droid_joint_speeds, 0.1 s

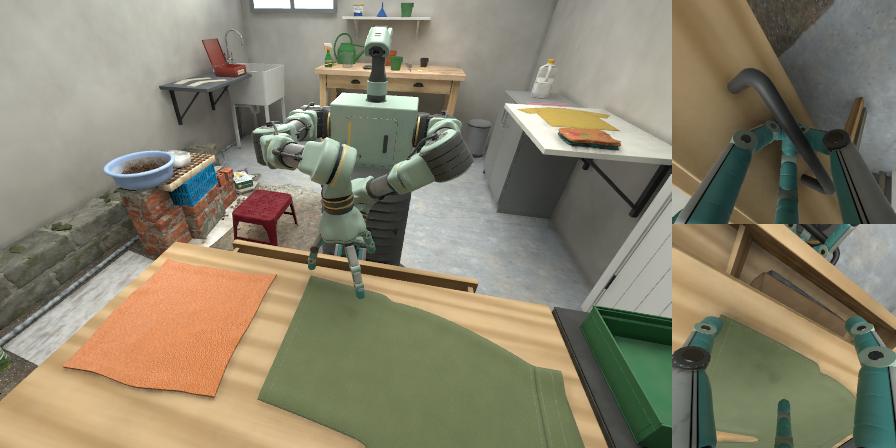R joints 96 2 -82 55 -123 115 106, 596 32 903, 0 14 -99, 1 99 14, 142, tips 0 -82 147, 71 41 147, -71 41 147. L joints 102 2 -128 125 -165 96 -72, 464 8 747, 65 0 -76, -76 0 -65, 2, tips 0 13 147, 5 5 143, -5 5 143. Torso joints 218. Base. Camera 1085 123 1358, -80 -19 -57, -24 97 1

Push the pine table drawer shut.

[0.00, 0.01, 0.00, 0.02, 0.00, 0.00, 0.01, 0.00, 0.000, 0.000, 0.000, 0.000, 0.000, 0.000, 0.000, 0.000, 0.000, 0.00, 0.00, 0.00, 0.01, -0.01, 0.01, 0.01, 0.71, 0.000, 0.000, 0.000, 0.000, 0.000, 0.000, 0.000, 0.000, 0.000, 0.000, 0.027, -0.007, 0.00]
